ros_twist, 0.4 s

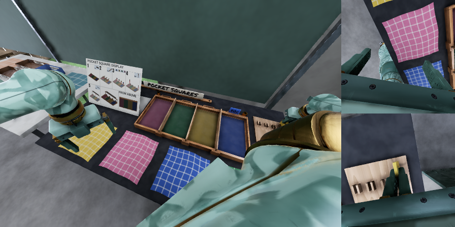R 76 -830 857, 18 -28 -94, -83 -56 1, 5. L 440 52 1032, 0 0 -100, 0 -100 0, 110. Base. Head -35 48. Camera 126 -46 1386, 55 -38 -74, -58 -82 0

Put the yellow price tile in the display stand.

right_twist: {linear: {x: 0.000, y: 0.002, z: 0.104}, angular: {x: 0.00, y: 0.00, z: 0.00}}
right_gripper: {position: 0.000}
left_twist: {linear: {x: 0.000, y: 0.000, z: 0.000}, angular: {x: 0.00, y: 0.00, z: 0.00}}
left_gripper: {position: 0.110}
cmd_vel: {linear: {x: 0.000, y: 0.000}, angular: {z: 0.000}}
head: {pan: 0.00, tilt: 0.00}
